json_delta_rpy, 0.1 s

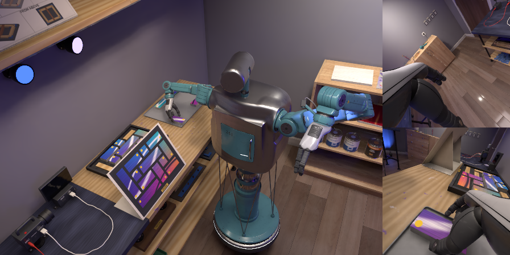R -19 -572 34, -6 45 -89, 99 15 0, 40, tips 15 9 124, 15 84 125, 6 44 74. L 386 416 511, 0 0 -100, -100 0 0, 96, tips 15 12 123, 21 -106 124, 4 -106 125. Base. Camera 1155 610 1271, -58 -52 -63, -61 79 -9

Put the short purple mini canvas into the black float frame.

{"right": {"position": {"x": -0.1, "y": 0.2, "z": -3.2}, "grip": 0.31, "thumb": {"thumb_x": 0.0, "thumb_y": 6.0, "thumb_z": 0.0}, "index": {"index_x": 0.0, "index_y": -6.0, "index_z": 0.0}}}
